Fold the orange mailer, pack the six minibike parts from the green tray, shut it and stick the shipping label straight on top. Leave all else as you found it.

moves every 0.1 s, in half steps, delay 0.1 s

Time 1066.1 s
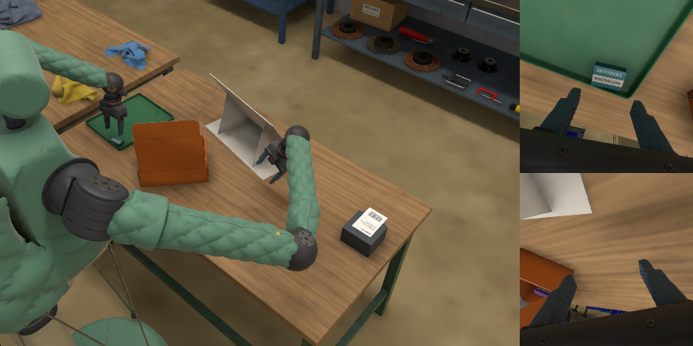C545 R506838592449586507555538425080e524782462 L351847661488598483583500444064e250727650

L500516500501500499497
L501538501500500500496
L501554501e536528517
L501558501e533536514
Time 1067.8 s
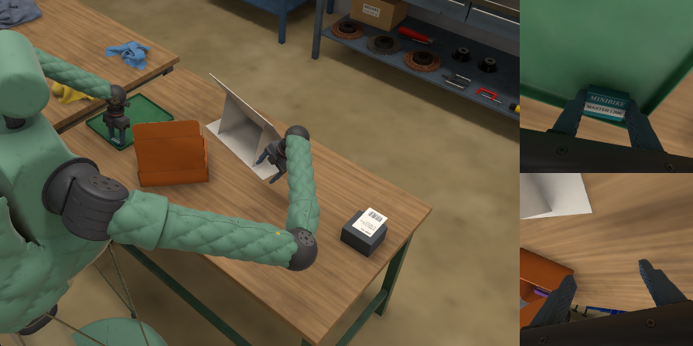C545 R506838592450586507555538425080e524782462 L351862662488598482583500445048e255734652

L518420489501494501500
L537420480501488501500e516478509
L562426470500480500500
L578442465499476501500
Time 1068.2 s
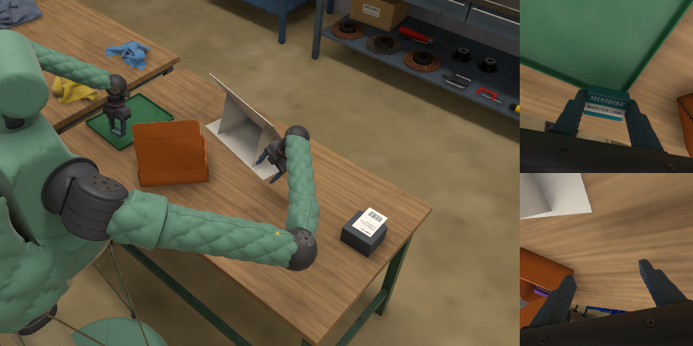C545 R506838592450586507555538425080e524782461 L356846660490598483586500450048e252730651

L582460464499472501500
L581470465500470500500
L580478462499466499500e568502527
L587480461500464497500e575500528
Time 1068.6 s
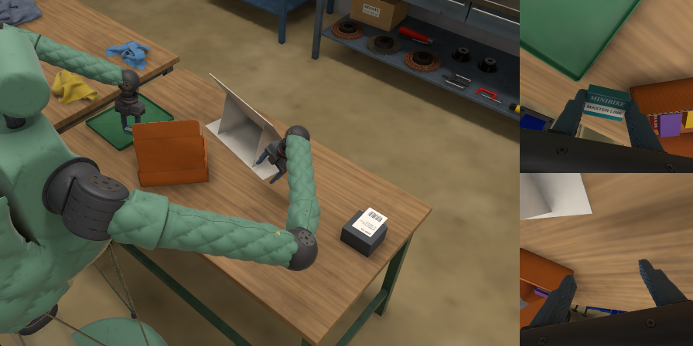C545 R506838592449586506555538425080e524782462 L373838653493598480595501469048e262729655

L594482459501464499500e585500529
L597482456500464500500
L598486454500462500500
L594492453500464500500e592512521
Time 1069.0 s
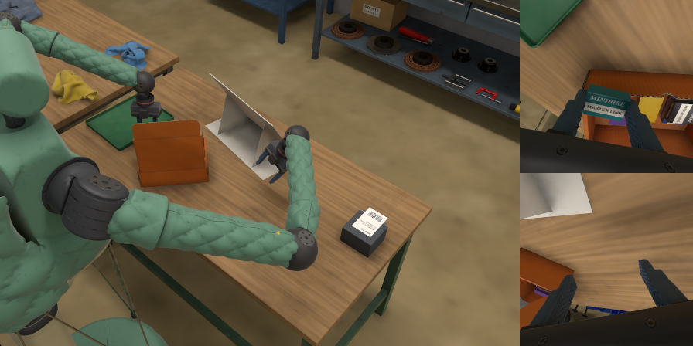C545 R506838592450586507555538425080e524782462 L393835644498598479600501496048e276728660

L585500445501476499500e591510518
L576506437501488499500e595518514
L558512439e580518510
L543512447e570516507
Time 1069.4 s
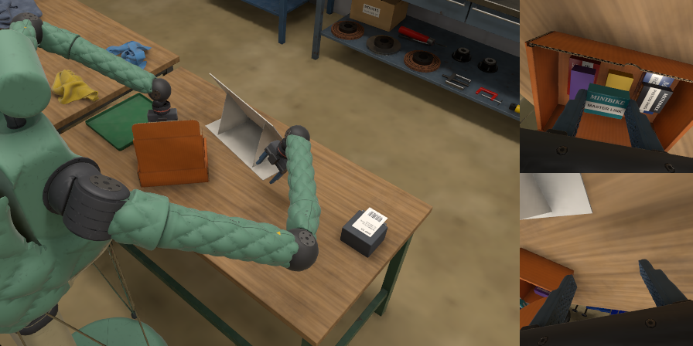C545 R506838592449586507555538425080e524782462 L409836634501598480599501511048e293730664

L523508469
L508498488
hold
hold
